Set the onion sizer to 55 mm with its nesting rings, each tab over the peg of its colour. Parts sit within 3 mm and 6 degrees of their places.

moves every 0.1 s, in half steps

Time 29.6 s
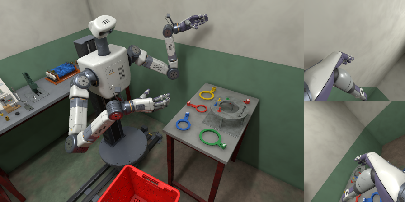C538 R499634433558507581581493442096t515488623i521606624m504606625r487607622l472604602e389690406 L571590555572493431437534430096t515512623i521394624m504394625r487393622l472396602e528685571

hold
Lm500502500
Li498500500m500519499r500511501l500502501
Li496500500m500544485r500542494l502524507
Li495500500m502555462r502563467l506554496
Lm502541456r503551448l507561468
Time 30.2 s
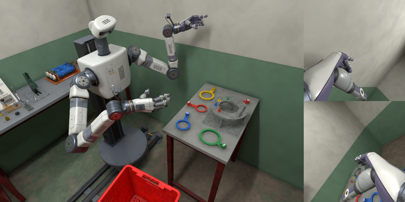C538 R499634434558507581581493442096t515488623i521606624m504606625r487607622l472604602e389690406 L571590555572493431437534430076t515512623i517395624m505447599r488449603l476437606e528685571

Li498500500m502518469l505539455
Ll501511465
Lm500501494l500499484
Lm500500495r500499495l500499494
Ll501500497 B500499497
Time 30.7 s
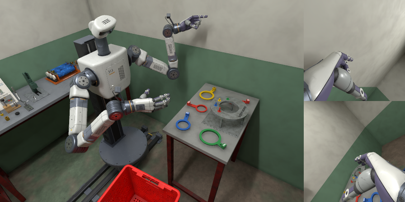C538 R499634433558507581581493442096t515488623i521606624m504606625r487607622l472604602e389690406 L571590555572493431437534430072t515512623i516395624m506457575r490460568l478461561e528685571

B500496489
B500492477
B500488465
B500484454
B501480444
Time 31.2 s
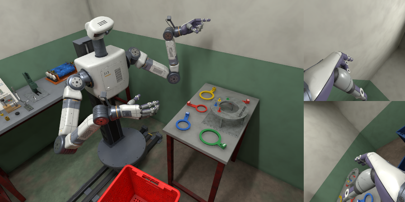C538 R484634419567507574574493433096t515488623i521606624m504606625r487607622l472604602e375690405 L569590532564493423429534438072t515512623i515394624m506457574r490460566l479461560e529685556

B503477435
B504475429
B504473424
B506472421
B509472419
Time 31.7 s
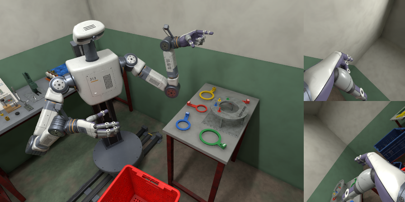C538 R443634391584507553554493416096t515488623i521606624m504606625r487607622l472604602e336690406 L556590476541493409415534459072t515512623i515394624m506457574r490460566l479461560e524685512

B511472419
B511474421
B512476424
B513479431
B512482438
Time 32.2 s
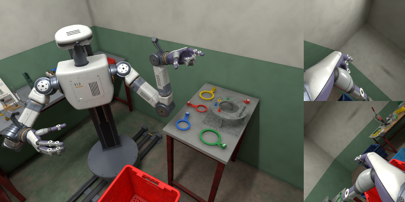C538 R399634371596507528529493405096t515488623i521606624m504606625r487607622l472604602e299690416 L531590423515493401407534483072t515512623i515394624m506457574r490460566l479461560e509685466

B511485447
B509488457
B507491467
B505495478
hold
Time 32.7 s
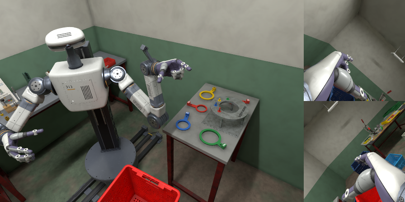C538 R378634366599506516516493402096t515488623i521606624m504606625r487607622l472604602e283690424 L515590400502493400406534495072t515512623i515394624m506457574r490460566l479461560e497685443

hold
hold
hold
hold
hold
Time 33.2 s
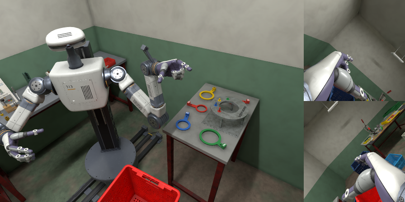C538 R379634366598507516517493402096t515488623i521606624m504606625r487607622l472604602e283690424 L516590401503493400406534495072t515512623i515394624m506457574r490460566l479461560e497685442

hold
hold
L519526505510506502500t500496501i500504501
L538552508519512505500t500488501i500511501
L559576512529516504500t500488501i500513501
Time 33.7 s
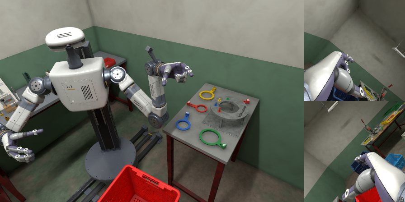C538 R379634366598507516517493402096t515488623i521606624m504606625r487607622l472604602e283690424 L520596401498501400405532503060t515504624i516403625m506457574r490460566l479461560e498687445

L564584512532518505500t500487500i500513500
L567590512535518505500t500488500i500513500
L564590512535518502500t500487500i500512500
L564588512537518501500t500494500i500506500r500500499l500500499
L564590512536520499500t501484499i501515499m500500498r500500497l500500498
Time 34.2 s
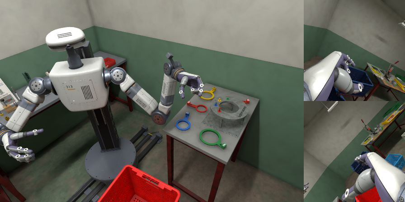C538 R379634366598507516517493402096t515488623i521606624m504606625r487607622l472604602e283690424 L536619405482530406407526526035t515488624i516420625m506457574r490460566l479461559e501692458

L566590511536520499500t500498500i500504500m501500500r500500499l500499500
L566590511534518498500t501486498i501515498m500500498r500500499l500499499
L564590509535518495500t499504500i499494500m500500501r500500502l500500501
L564590509535518492500r500500501
L564590509535518492500i499490501
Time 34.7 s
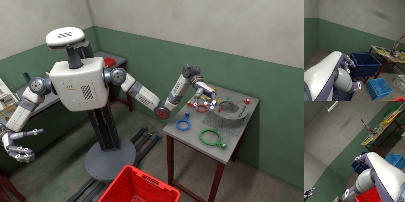C538 R379634366598507516517493402096t515488623i521606624m504606625r487607622l472604602e283690424 L551642408469556423414518547029t515484624i515423625m506457574r490460566l479461560e506692469

L563590511534518491500
L562592509532518489500
L562590509531518488500
L560592508533518486500
L560592508533518486500
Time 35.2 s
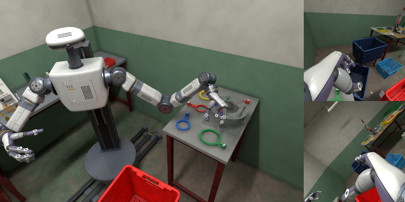C538 R379634366598507516517493402096t515488623i521606624m504606625r487607622l472604602e283690424 L566665411465577447424510565032t515485624i515421625m506457574r490460566l479461560e511689478

L560592508531518485500
L560592508529516482500
L558594507528516480500
L556596506528518480500
L553592505525518480500
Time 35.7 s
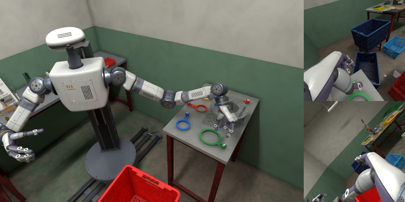C538 R379634366598507516517493402096t515488623i521606624m504606625r487607622l472604602e283690424 L580689414471592473436503577032t515485624i515421625m506457574r490460566l479461560e516682482

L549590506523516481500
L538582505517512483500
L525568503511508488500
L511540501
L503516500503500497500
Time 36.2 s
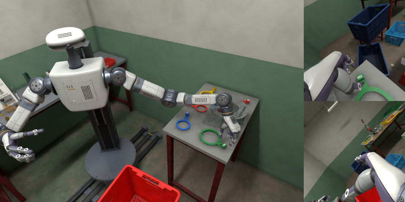C538 R379634366598507516517493402096t515488623i521606624m504606625r487607622l472604602e283690424 L588705415478596485443500582032t515485624i515421625m506457574r490460566l479461560e517680481

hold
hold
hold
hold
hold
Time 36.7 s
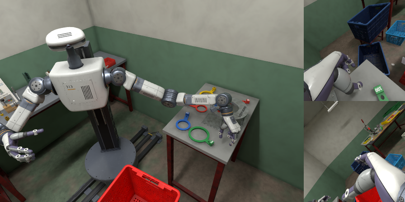C538 R379634366598507516517493402096t515488623i521606624m504606625r487607622l472604602e283690424 L588705415479597486443500582032t515485624i515421625m506457574r490460566l479461560e517680481

L491474508495500507500
L480452516489502514500
L463462528483502524500
L448498532480502529500
L447534527485502525500
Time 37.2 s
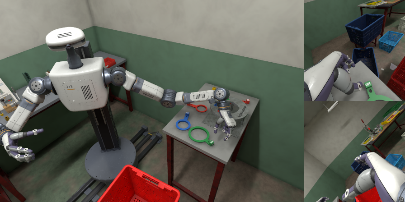C538 R379634366598507516517493402096t515488623i521606624m504606625r487607622l472604602e283690424 L579700420464590475443500582032t515485624i515421625m506457574r490460566l479461560e515683484

L458548519488502517500
L478536508495500509500
L491518502
hold
hold
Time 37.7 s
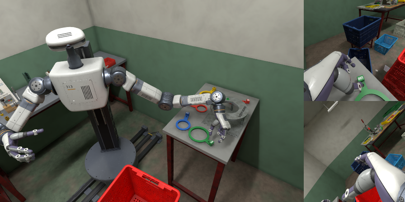C538 R379634366598507516517493402096t515488623i521606624m504606625r487607622l472604602e283690424 L575706421459587472443500582032t515485624i515421625m506457574r490460566l479461560e511689486

hold
L493504501500502500500t500496500i500503500
L488510502t501485498i501514498m500500498r500500498l500500498
L487518500t500494500i500505500m500500501r499500500l501500500
L492524496t501484497i501515497m500500498r500500498l500500498
L493532495t500506501i499495501m500500501r500500501l500500501
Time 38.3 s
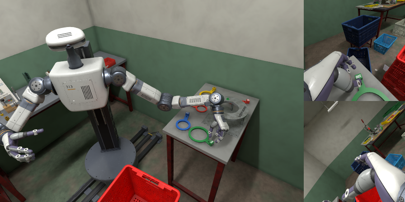C538 R379634366598507516517493402096t515488623i521606624m504606625r487607622l472604602e283690424 L573709421459587472444500583016t515475623i516430624m506457573r490460565l479461559e510692486

L493538495r500500501
L493534495
L495526497
L496514498
hold
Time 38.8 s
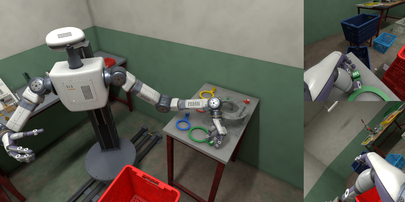C538 R379634366598507516517493402096t515488623i521606624m504606625r487607622l472604602e283690424 L571716420458587472444500583026t515481624i515425625m506457574r490460566l478461560e507694486

L500500500
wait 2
L500500503t500494500i500505500
L497500505500498500500
Li500505500
Lt500496500i500505500
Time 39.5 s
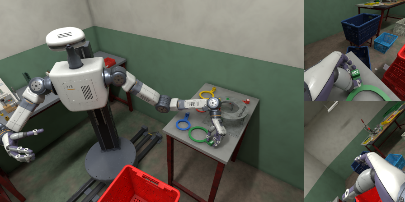C538 R379634366598507516517493402096t515488623i521606624m504606625r487607622l472604602e283690424 L571716421459587472443500582018t515476624i515430625m506457574r490460566l478461560e507695487

Lt500496500i500505500
Li500505500
Lt500496500i500505500
Lt499496500i500505500
Lt499496500i500506500
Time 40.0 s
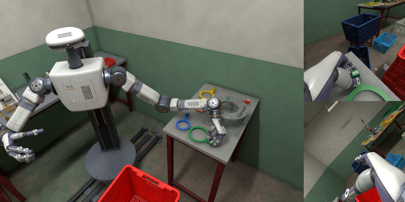C538 R379634366598507516517493402096t515488623i521606624m504606625r487607622l472604602e283690424 L571716421459587472443500582009t515470624i515437626m506457574r490460566l478461560e507695486

Lt500496500i500501500
Lt500496500
Lt501494498i502509497
Lt502484494i504520493m500500497r500500497l501500498
Lt503475490i505529488
Lt502473489i504528488m500500497r500500497l501500497
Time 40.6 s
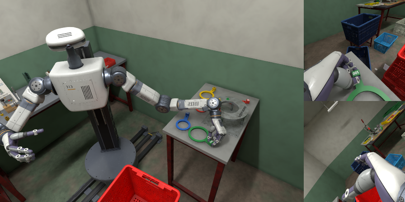C538 R379634366598507516517493402096t515488623i521606624m504606625r487607622l472604602e283690424 L571716421459587472443500582005t516468624i517441625m506456572r490460564l479461558e507695486

Lt502473489m500500497r500500497l501500497
Lt503473489i504526488m500500497
Lm500500497r500500497l500500498
Lm500500497r500500497l500500498
hold
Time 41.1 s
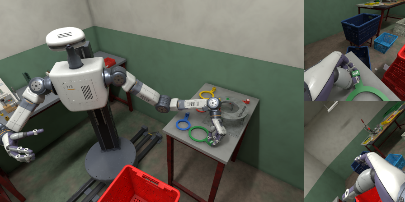C538 R379634366598507516517493402096t515488623i521606624m504606625r487607622l472604602e283690424 L571716421459587472443500582004t515467624i516441625m506456567r490460559l479461554e507695486

Lm500500497r500499497l500499498
L500498500
Lm500500497l500499498
hold
Lt504473489m500499498r500499499l502502502
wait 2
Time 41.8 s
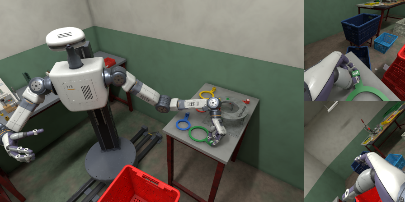C538 R379634366598507516517493402096t515488623i521606624m504606625r487607622l472604602e283690424 L571716421459587472443500582005t515468624i516441625m506455563r490459557l480462553e507695486

hold
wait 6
L500488500507500505500
L502474499513500510500
L503464497521500514500
L504462502525500518500
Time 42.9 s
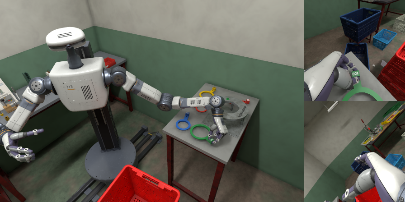C538 R379634366598507516517493402096t515488623i521606624m504606625r487607622l472604602e283690424 L571711421453586480444488582005t512468624i516441625m506455563r490459557l480462554e510691485

L509454511523500515500
L514450520513500510500
L511464517507500505500
L504482507
L498498501503500500500
